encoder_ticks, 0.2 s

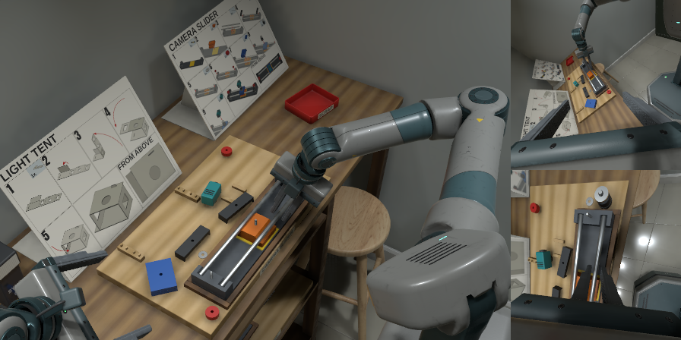R joints 37 91 -45 131 -110 70 141, 463 -487 877, 33 -4 -94, -94 11 -33, 21. L joints 72 28 -36 110 -74 89 -48, 528 16 1153, -8 -78 -62, -81 41 -41, 128. Torso joints 650. Base. Camera 92 439 1983, 31 -65 -70, -90 -43 0
2468,3080,1534,3535,795,2849,3647,21,2862,2370,1644,3297,1204,3056,1506,128,650,0,0,2048

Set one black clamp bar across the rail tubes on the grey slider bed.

2546,2974,1591,3531,827,3062,3664,21,2862,2370,1644,3295,1203,3056,1505,128,649,0,0,2048
